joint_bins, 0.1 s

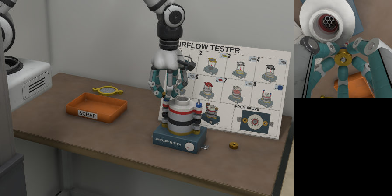R joints 49 29 110 0 42 -148, 390 -380 165, 0 0 -100, -15 99 0, 30, tips 0 -23 145, 22 -7 147, 14 18 146, -14 19 146, -21 -7 146. Torso joints 736. Camera -783 -767 690, 85 33 -40, 37 -93 2

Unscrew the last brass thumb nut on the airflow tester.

128 128 128 128 128 168 52 128 127 129 128 128 128 128 128 128 128 128 128 127 128 128 128
